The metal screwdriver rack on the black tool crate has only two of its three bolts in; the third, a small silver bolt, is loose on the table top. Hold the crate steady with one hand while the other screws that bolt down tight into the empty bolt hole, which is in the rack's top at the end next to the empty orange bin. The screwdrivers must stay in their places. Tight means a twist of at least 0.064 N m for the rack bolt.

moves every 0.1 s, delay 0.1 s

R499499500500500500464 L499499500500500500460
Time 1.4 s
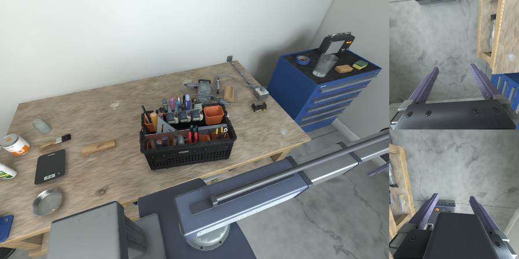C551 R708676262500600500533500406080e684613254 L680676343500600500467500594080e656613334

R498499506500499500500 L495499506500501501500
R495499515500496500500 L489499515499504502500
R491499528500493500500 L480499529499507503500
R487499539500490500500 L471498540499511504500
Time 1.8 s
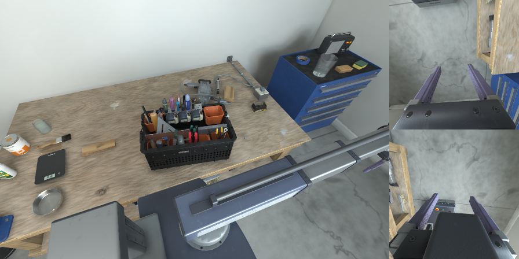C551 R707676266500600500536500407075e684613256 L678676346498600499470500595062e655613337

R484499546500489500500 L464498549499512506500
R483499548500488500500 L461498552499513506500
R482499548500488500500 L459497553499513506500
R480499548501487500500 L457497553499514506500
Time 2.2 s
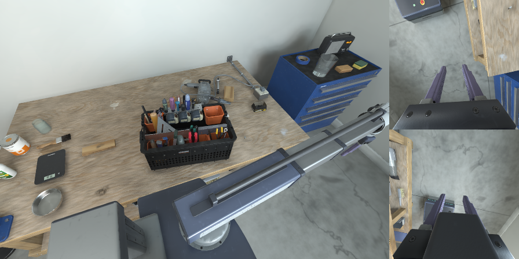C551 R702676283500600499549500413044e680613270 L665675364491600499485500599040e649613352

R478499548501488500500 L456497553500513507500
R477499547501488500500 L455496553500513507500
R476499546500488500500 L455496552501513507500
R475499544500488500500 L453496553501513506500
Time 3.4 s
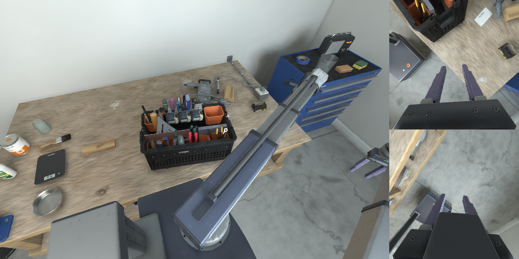C551 R672676335500600500584500446044e655613316 L610672426469594512537501593040e614613398

R468499535501489500500 L453493545503512505500
R474498527501491500500 L462494536503509504500
R484499515500495500500 L477495521502506503500
R493499506
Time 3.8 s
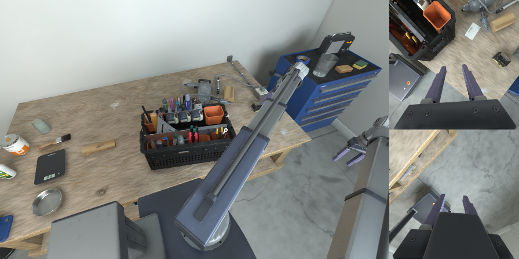C551 R661676347500600500591500458044e645613327 L594671442466592519550500587040e601613409

hold
R500499499
hold
hold
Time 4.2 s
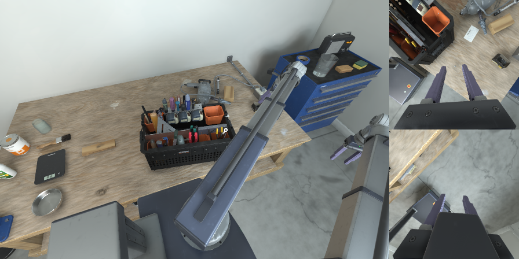C551 R660676349500600500591500459044e643613329 L592670444465591520551500586040e599613410

L500498499
L500498498
hold
hold
L500498498
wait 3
R500501499 L500500499
R500504499e500506499 L500504499e500506499
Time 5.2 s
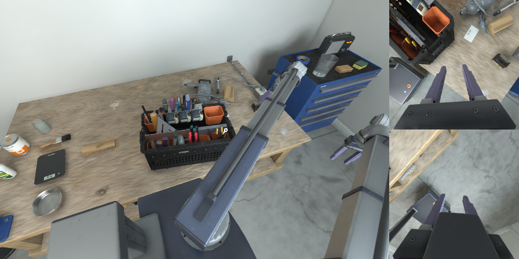C551 R660676349500600500591500459044e643613329 L593670444465591520551500586040e600613410

R500509499e500510499 L499508499e500510499
R499514499e500515499 L499513498e499515499
R499518499e500520499 L499518499e500520499
R499523499e500523499 L500522499e499523500
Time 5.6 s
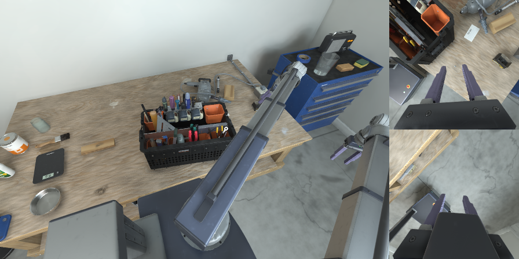C551 R661678347500600500591500459044e645614328 L594672442465591520551500586040e601614408

R500526499e500525499 L500526499e499525501
R500530499e500525499 L500529499e497525501
R500531499e500525499 L500530499e497525501
R500529499e500525499 L500528499e498525500
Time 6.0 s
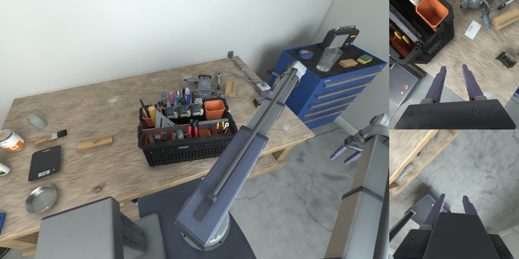C552 R661678348500600500591500459044e645613329 L593673443466592520550500587040e600613410

R500531498e500525499 L500529498e499525500
R500530498e500525499 L500528498e500525499
R500531499e500525499 L500529498e499525500
R500531499e500525500 L500528499e499525500
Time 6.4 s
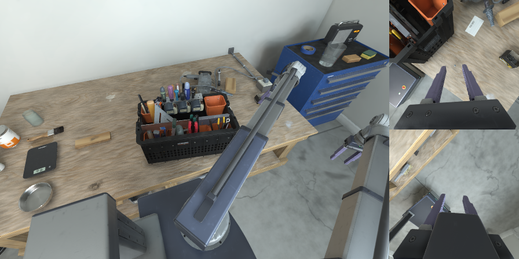C551 R660679342500600500591500458044e643615323 L593674437466592520551500586040e599615404

R500531499e500525500 L500529499e499525500
R499531499e500525499 L500529499e499525500
R499531499e500525499 L500529499e499525500
R499531499e500525499 L500529499e499525500
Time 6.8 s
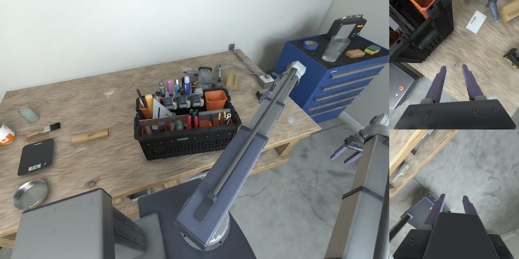C552 R662678344500600500591500459044e646614325 L595674439466592519551500586040e601614406

R500530499e500525499 L500527499e500525499
R500530499e500525500 L500527499e500525499
R500531499e500525499 L500529499e499525500
R500531499e500525499 L500529499e499525500
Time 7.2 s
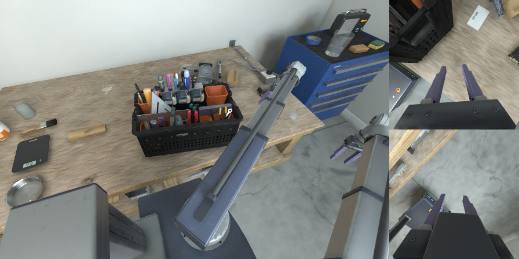C552 R661678344500600500591500459044e645614325 L594673439466592520551500586040e600614406

R500530499e500525499 L499528499e499525500
R500531499e500525499 L499528499e499525499
R500531499e500525499 L500529499e499525499
R500531499e500525499 L500529499e500525500
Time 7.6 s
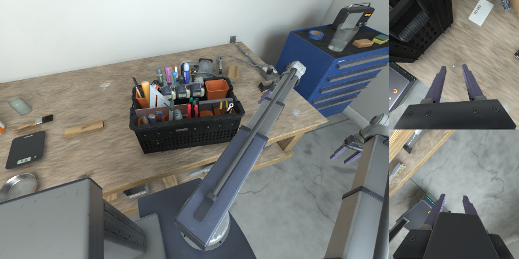C550 R661676350500600500591500459044e644612330 L594671445466592520551500586040e600612412

R500530499e500525499 L500528499e500525499
R500531499e500525499 L500528499e500525499
R500530499e500525499 L500528499e500525499
R499530499e500525499 L500528499e500525499
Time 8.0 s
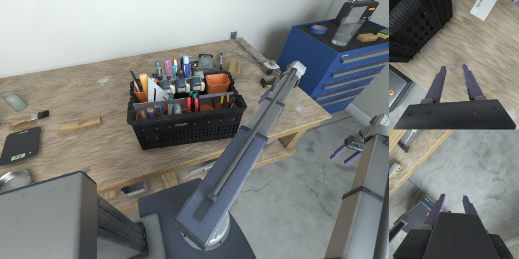C551 R661679346500600500591500458044e645615327 L594674441466592520551500586040e601615408

R499528499e500525499 L500526499e501525499
R499524499e500525499 L500521499e503525497
R500518499e500519500 L500516499e502519498
R500511499e500512500 L500509499e501512498
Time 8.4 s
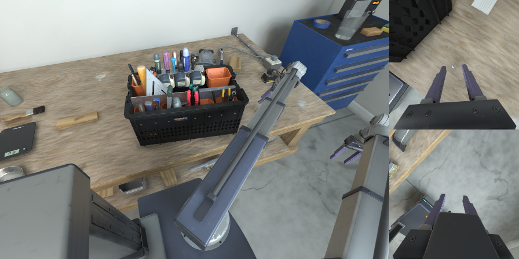C551 R663674350500600500592500460044e646610331 L594669444465591520550500587040e602610411

L499503499e499505499
hold
hold
L500498499
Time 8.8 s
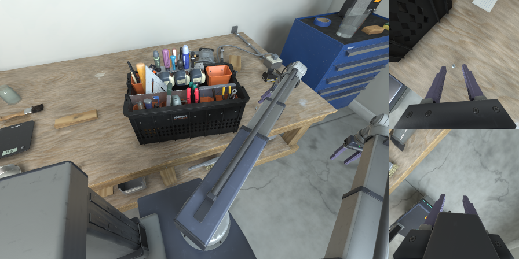C551 R657672344500600500591500458044e641610325 L591667440465591521551500586040e597610406

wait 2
L498498499500495500484
L495498500501489500500
L492498500501482500500
L492498500500478500500
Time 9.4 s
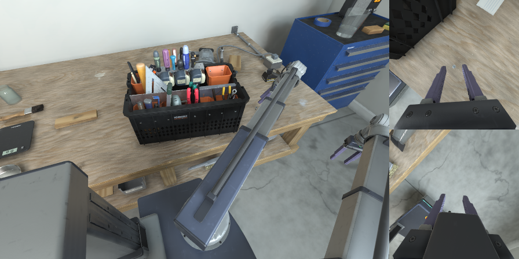C551 R657672344500600500591500458044e641610325 L589667440463591518543500590039e598610407

L493498500500479500500
L495498500500484500500
L497498499500491500500
hold
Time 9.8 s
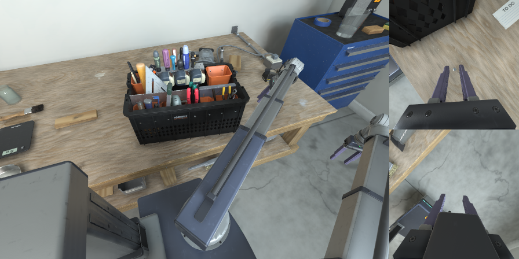C551 R657672344500600500591500458044e641610325 L587667440460591508520500598024e598610413

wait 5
L499498499
hold
hold
hold
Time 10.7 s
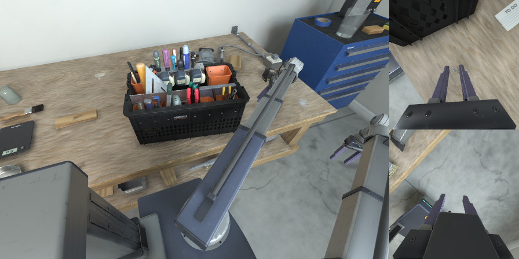C551 R657672344500600500591500458044e641610325 L587667440460591508518500598024e598610414

R500499499 L500499500
R500504499e500505500 L500503500e500505500
R500512499e500513500 L500512499e500513500
R500521500e500521500 L500521499e499521500
R500527500e500525500 L500527499e498525500
R500528499e500526500 L500528499e498526500
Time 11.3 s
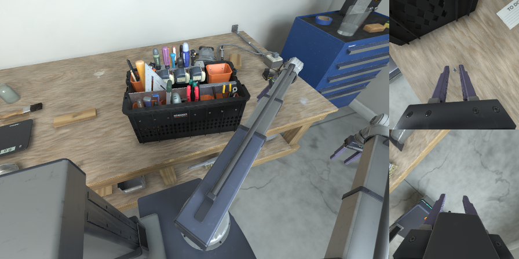C552 R664678340500600500590500457044e647615321 L595672437460591508520500598024e605615411

R500525499e500525499 L500525499e499525500
R500519499e500521499 L500518499e501521500
hold
hold
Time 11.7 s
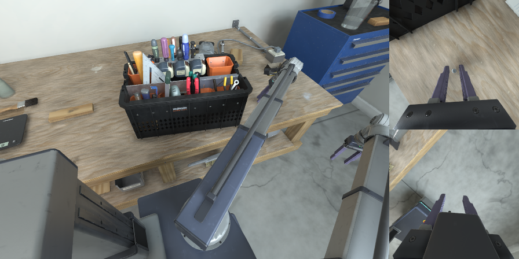C551 R664677349500600500591500459044e648614330 L592671444460591507517500599024e603614419

hold
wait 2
L500499499500500500493
hold
hold
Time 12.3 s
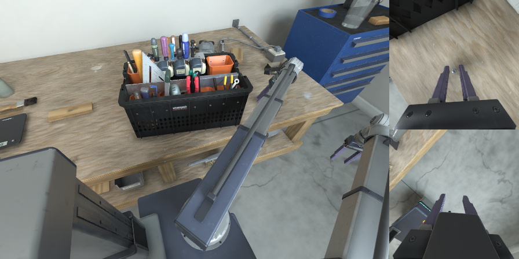C552 R664677344500600500591500459044e648614325 L593672439460591507518500598024e604614414

hold
L500498499501500500493
hold
L500498499500500500497
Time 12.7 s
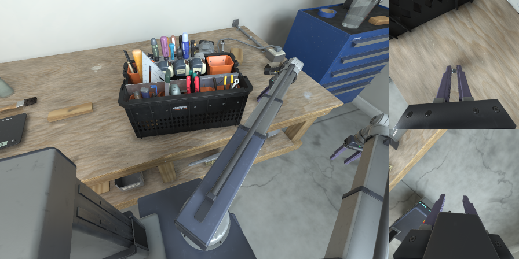C552 R664677344500600500591500459044e648614325 L593672439460591507518500598010e604614414

hold
L499498500500500500497
L500498499500500500497
hold
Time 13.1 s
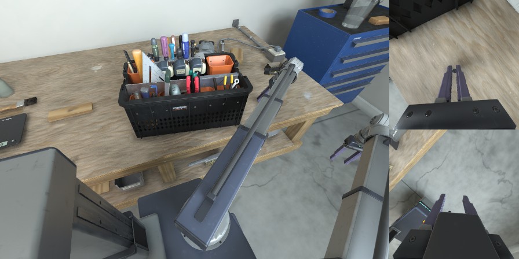C552 R664677344500600500591500459044e648614325 L593672439460591507518500598009e604614414

L500498499
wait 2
R500498499 L500497499
R500495499 L500494499
R500490499e500492499 L500490499e500492500
R499485499e500486499 L500484499e500486500
